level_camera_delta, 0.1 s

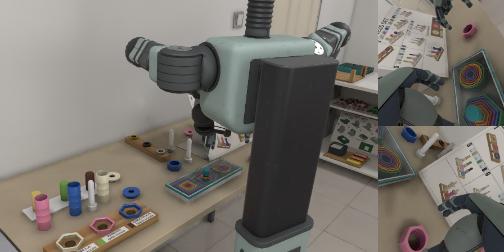R 304 590 1318, -1 100 0, -88 -1 48, 72, tips 13 -3 104, 20 81 105, 5 82 105, -9 33 55. L 99 558 1152, 0 100 3, -25 3 -97, 70, tips 12 2 104, 20 -80 105, 6 -81 105, -8 -34 55. Base. Camera 681, 2 38 93, 100 -5 0

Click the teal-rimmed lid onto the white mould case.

R500500500t500500500i500500500m500501500r500500500 L499498500500500500501i500500500m500500500r500500500 B500500500
